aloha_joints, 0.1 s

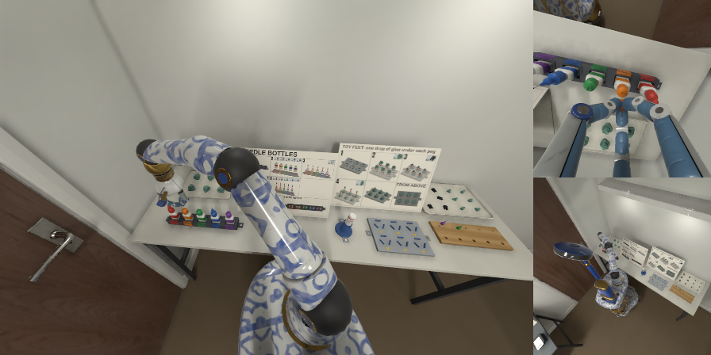R joints -28 48 26 65 -19 72 -3, 490 389 925, -2 1 -100, 57 82 0, 3, tips 0 -9 146, 8 4 146, -9 5 145. Torso joints 483. Base. Camera 18 135 1508, 67 -14 -73, -20 -98 0
[-0.486, 0.832, 0.455, 1.132, -0.326, 1.253, -0.053, 0.02, 0.000, -0.009, 0.146, 0.008, 0.004, 0.146, -0.009, 0.005, 0.145, 0.483, 0.000, 0.000, 0.000]

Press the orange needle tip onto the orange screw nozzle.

[-0.487, 0.845, 0.450, 1.148, -0.326, 1.228, -0.045, 0.00, 0.000, -0.005, 0.144, 0.003, 0.002, 0.143, -0.004, 0.002, 0.142, 0.483, 0.000, 0.000, 0.000]
